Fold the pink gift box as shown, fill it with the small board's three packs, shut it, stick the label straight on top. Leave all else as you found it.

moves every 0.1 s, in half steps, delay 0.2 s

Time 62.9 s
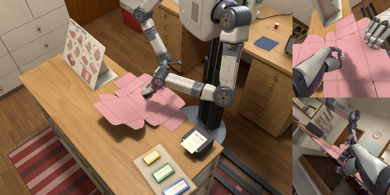C550 R502814531484565426487424436025t515527625i521566625m504567626r487567622l472569609e479734614 L489799496517598491588481457000t532422595i529390621m505460564r490462559l478463555e575745452

L500532500
L500534500
L498534500
L500534498
L500532500
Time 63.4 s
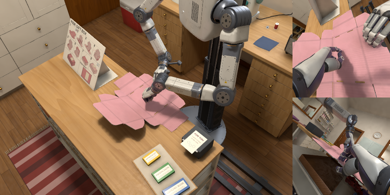C550 R502814531484565426487424436025t515527625i521566625m504567626r487567622l472569609e479734614 L489807497517598491588481457000t532422595i529390621m505460564r490462559l478463555e575746455

L504532497
hold
hold
Li499497499
hold
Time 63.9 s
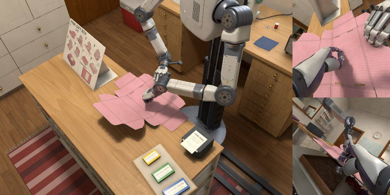C550 R503814531484565426487424436025t515527625i521566625m504567626r487567622l472569609e479734614 L488809497512599494589487456000t532422595i529392622m505460564r490462559l478463555e576746455

L506526497
Li499495499
R492502500
R488502500
Li500495498
hold
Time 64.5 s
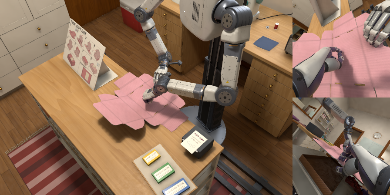C550 R503814531484565426487424436025t515527625i521566625m504567626r487567622l472569609e479734614 L488809497511599495589488456000t532422595i529392622m505460564r490462559l478463555e577746455

Li500494498
hold
Rt500498499i500502500m500501499r500502500l500502500
R492484502502498500500 Li500494498
R487460505506496499500m500501500
R478444504510498498500 Li500494498
